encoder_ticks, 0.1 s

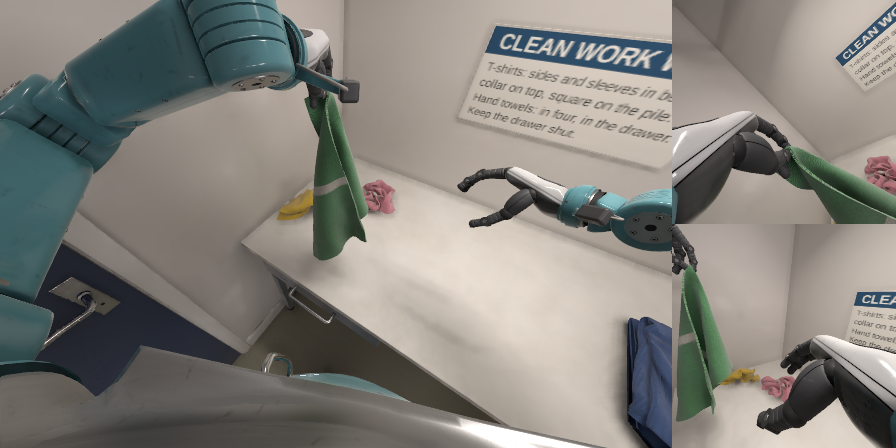R joints 50 72 -54 117 85 -28 35, 469 -201 1212, 9 66 -74, 95 17 26, 70, tips 15 4 124, 21 89 125, 4 90 126. L joints 93 34 -67 124 36 -100 74, 497 111 1380, 50 0 -87, -87 0 -50, 0, tips 17 -58 118, 22 -68 124, 5 -37 120. Torso joints 483. Base. Head 10 50. Camera 99 13 1536, 63 11 -77, 18 -98 0
2612,2864,1437,3377,3010,1733,2446,70,15,4,124,21,89,125,4,90,126,3107,2439,1284,3463,2460,915,2887,0,17,-58,118,22,-68,124,5,-37,120,483,0,0,2048,2163,2617

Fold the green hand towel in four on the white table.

2612,2864,1438,3378,3010,1733,2447,70,15,4,124,21,89,125,4,90,126,3107,2439,1284,3463,2460,914,2887,0,20,-76,107,21,-49,118,6,-35,119,483,0,0,2048,2162,2617
